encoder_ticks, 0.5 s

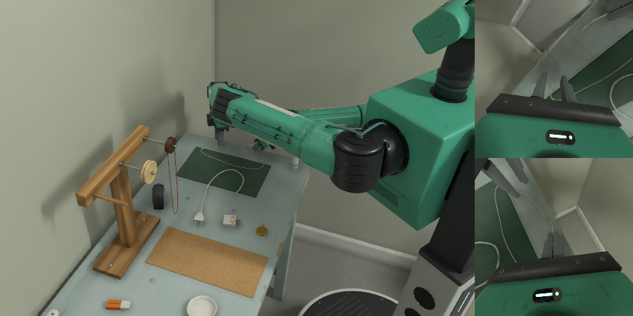R joints 51 11 -75 85 -158 69 56, 658 61 827, 56 17 -81, 28 -96 0, 0. L joints 84 11 -120 45 -70 65 -80, 764 156 832, -2 -1 -100, -94 35 1, 28. Torso joints 689. Base. Camera -406 925 1882, 63 -46 -63, -57 -82 3
2623,2178,1199,3011,247,2835,2686,0,3004,2176,685,2554,1247,2786,1137,28,689,0,0,2048

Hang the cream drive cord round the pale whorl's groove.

2623,2177,1199,3010,247,2835,2686,2,2995,2174,683,2550,1241,2774,1138,24,689,0,0,2048
